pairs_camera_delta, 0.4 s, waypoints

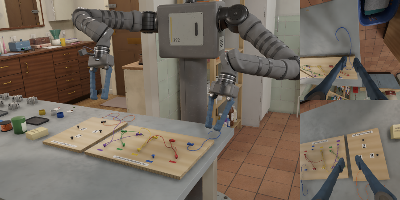R -201 -17 1207, -4 99 -12, -85 3 53, 37. L 234 95 1128, -29 96 -3, 66 18 -73, 22. Camera 487, -6 -96 -29

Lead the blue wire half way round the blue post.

R: position x=+0 y=+0 z=+0 | L: position x=+3 y=+28 z=+9 rotation rx=+0.1 ry=-2.0 rz=-0.5 grip=-5
